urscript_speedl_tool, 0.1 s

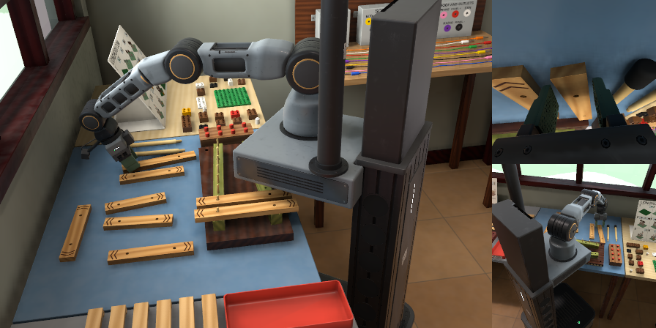R -389 778 1334, 39 91 12, -30 0 95, 46. Base. Camera 805, -3 52 86, 100 5 0

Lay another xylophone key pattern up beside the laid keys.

speedl(in_tool([0.006, 0.000, 0.005, 0.00, 0.00, 0.00]), a=5)
rq_move(129)
set_base([0.000, 0.000, 0.00])
